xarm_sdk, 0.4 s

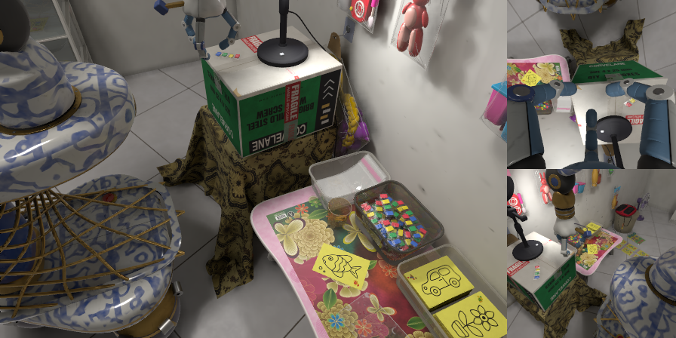R 422 93 673, -1 -1 -100, 49 87 -1, 46, tips 0 -32 135, 27 15 133, -27 15 133. Camera 257 -671 1089, 22 65 -72, 94 -35 -3
arm.set_servo_cartesian([422.0, 93.3, 672.6, -179.4, -0.2, 150.6])
arm.set_gripper_position(276)
arm.move_thumb(0.0, -31.8, 135.1)
arm.move_index(26.7, 15.3, 132.7)
arm.move_middle(-26.7, 15.3, 132.7)

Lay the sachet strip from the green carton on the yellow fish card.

arm.set_servo_cartesian([467.5, 179.6, 642.3, -179.9, -0.2, 142.4])
arm.set_gripper_position(232)
arm.move_thumb(0.0, -28.0, 132.7)
arm.move_index(20.5, 12.2, 130.1)
arm.move_middle(-20.5, 12.2, 130.1)
